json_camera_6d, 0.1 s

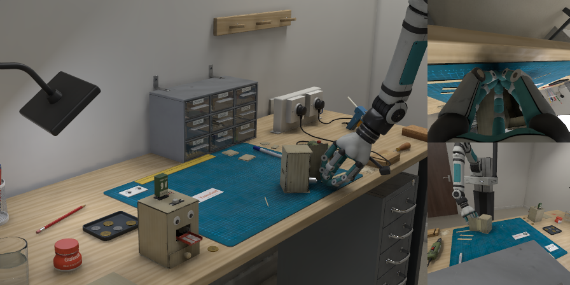R 314 101 1624, -57 76 30, -82 -49 -30, 8, tips 0 -12 146, 10 -3 146, 7 10 146, -7 10 146, -10 -3 146. Camera 618, 1 -95 -31
{"arm": {"position": [0.314, 0.101, 1.624], "rotation": [0.080, 0.419, -0.904, -0.817, -0.492, -0.301], "gripper": 0.008, "thumb": [0.000, -0.012, 0.146], "index": [0.010, -0.003, 0.146], "middle": [0.007, 0.010, 0.146], "ring": [-0.007, 0.010, 0.146], "little": [-0.010, -0.003, 0.146]}}

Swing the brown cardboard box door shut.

{"arm": {"position": [0.312, 0.101, 1.624], "rotation": [0.075, 0.421, -0.904, -0.815, -0.497, -0.299], "gripper": 0.000, "thumb": [0.000, -0.010, 0.145], "index": [0.009, -0.003, 0.145], "middle": [0.006, 0.008, 0.145], "ring": [-0.006, 0.008, 0.145], "little": [-0.009, -0.003, 0.145]}}
